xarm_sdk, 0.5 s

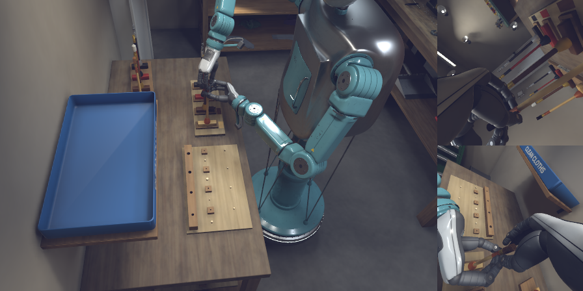R 434 -77 246, 0 -1 -100, 64 77 -1, 19, tips 15 29 124, 24 64 125, 7 64 125. L 438 -92 203, 96 -26 0, 26 96 -11, 2, tips 11 -23 125, 20 -39 112, 5 -41 111. Base. Camera 538 928 1104, -10 -63 -77, -99 11 4
right.set_servo_cartesian([434.5, -76.6, 246.4, -179.7, 0.1, 140.0])
right.set_gripper_position(171)
right.move_thumb(14.7, 29.4, 124.2)
right.move_index(23.6, 63.7, 124.8)
right.move_middle(6.7, 63.8, 125.2)
left.set_servo_cartesian([438.2, -92.3, 203.4, -90.3, 83.7, -105.5])
left.set_gripper_position(18)
left.move_thumb(11.0, -23.2, 125.5)
left.move_index(20.0, -39.0, 112.5)
left.move_middle(5.2, -41.4, 110.8)
base.move(0.0, 0.0, 0.0)

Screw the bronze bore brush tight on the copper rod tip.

right.set_servo_cartesian([436.4, -76.1, 246.5, -179.9, 0.0, 163.1])
right.move_thumb(14.8, 28.9, 124.3)
right.move_index(23.6, 63.7, 124.9)
right.move_middle(6.2, 63.7, 125.2)
left.set_servo_cartesian([437.8, -92.1, 203.6, -90.3, 83.7, -105.5])
left.set_gripper_position(0)
left.move_thumb(13.1, -44.8, 121.0)
left.move_index(19.5, -30.2, 105.7)
left.move_middle(7.0, -33.1, 103.7)
base.move(0.0, 0.2, 0.0)
